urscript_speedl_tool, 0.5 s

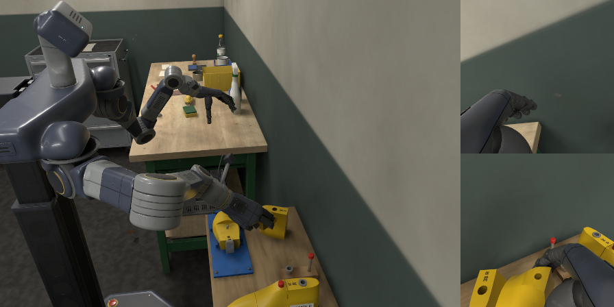R 74 692 803, 37 80 48, 78 1 -62, 52, tips 15 13 125, 24 80 125, 7 81 125, -10 43 56, -22 42 50. L -45 576 1285, 34 93 -9, -81 25 -53, 96, tips 15 12 123, 21 -106 124, 4 -106 125, -13 -107 122, -28 -104 102. Base. Camera 823, -1 51 86, 100 2 0

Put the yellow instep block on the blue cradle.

speedl(in_tool([-0.027, -0.076, -0.018, 0.45, -0.12, -0.51]), a=5) # right
rq_move(155) # right
set_thumb([0.000, 0.000, 0.000]) # right
set_index([0.000, 0.000, 0.000]) # right
set_middle([0.000, 0.000, 0.000]) # right
set_ring([0.000, 0.000, 0.000]) # right
set_little([0.000, 0.000, 0.000]) # right
speedl(in_tool([0.001, 0.000, 0.000, 0.00, 0.00, 0.00]), a=5) # left
rq_move(0) # left
set_thumb([0.000, 0.000, 0.000]) # left
set_index([0.000, 0.000, 0.000]) # left
set_middle([0.000, 0.000, 0.000]) # left
set_ring([0.000, 0.000, 0.000]) # left
set_little([0.000, 0.000, 0.000]) # left
set_base([0.000, 0.000, 0.000])
